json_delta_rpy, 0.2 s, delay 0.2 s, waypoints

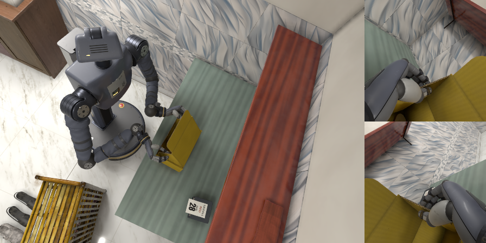R 534 -119 995, 93 38 -1, 38 -93 0, 7, tips 15 36 124, 21 57 125, 4 57 126, -13 57 121, -28 57 109. L 512 128 997, 99 -10 0, -10 -99 0, 0, tips 15 -40 124, 21 -53 125, 3 -54 125, -12 -54 122, -28 -55 109. Base. Camera 557 -409 2190, -5 39 -92, 82 54 18

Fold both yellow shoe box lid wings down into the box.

{"right": {"position": {"x": -22.5, "y": -22.4, "z": 32.9}, "rotation": {"roll": -7.2, "pitch": -0.1, "yaw": 2.4}, "grip": 0.30, "thumb": {"thumb_x": 0.1, "thumb_y": -10.7, "thumb_z": 0.0}, "index": {"index_x": 0.0, "index_y": 13.1, "index_z": 0.2}, "middle": {"middle_x": 0.0, "middle_y": 13.0, "middle_z": -1.0}, "ring": {"ring_x": 0.0, "ring_y": 11.5, "ring_z": 1.0}, "little": {"little_x": 0.0, "little_y": 14.0, "little_z": 0.0}}, "left": {"position": {"x": 2.0, "y": -1.0, "z": -1.7}, "rotation": {"roll": 0.3, "pitch": 0.7, "yaw": -0.2}, "thumb": {"thumb_x": 1.4, "thumb_y": -15.8, "thumb_z": -6.0}, "index": {"index_x": -0.6, "index_y": 7.3, "index_z": -2.5}, "middle": {"middle_x": 0.8, "middle_y": 4.0, "middle_z": -1.7}, "ring": {"ring_x": 0.0, "ring_y": 4.0, "ring_z": -2.0}, "little": {"little_x": 0.3, "little_y": 1.0, "little_z": 0.2}}, "base": {"forward": -0.4, "left": 0.0, "turn_left": 0.0}}
